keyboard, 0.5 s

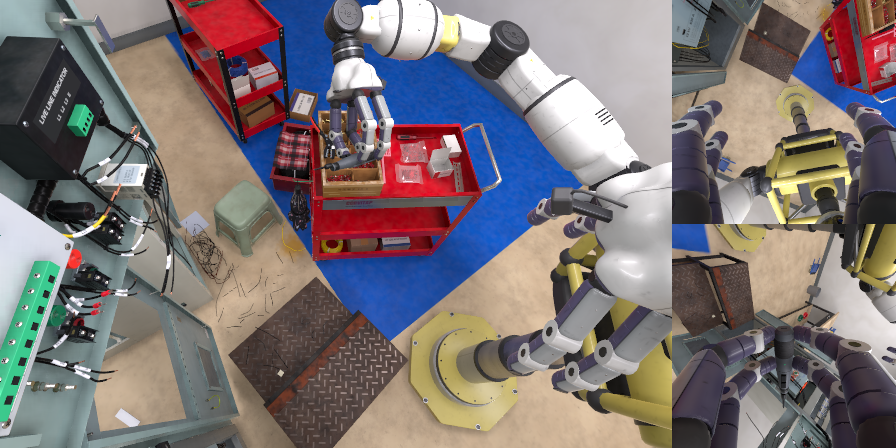R 125 737 590, 21 57 -79, 53 -75 -40, 23, tips 30 -24 234, 29 25 234, -29 25 234, -29 -25 234. L 340 458 141, 0 100 0, 36 0 93, 202, tips 29 117 235, 29 -117 235, -29 -117 235, -29 117 235. Camera 1960, 6 89 45, 100 -7 0

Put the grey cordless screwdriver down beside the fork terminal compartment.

R> d21 f55 w99 i17 q3 j8 x15
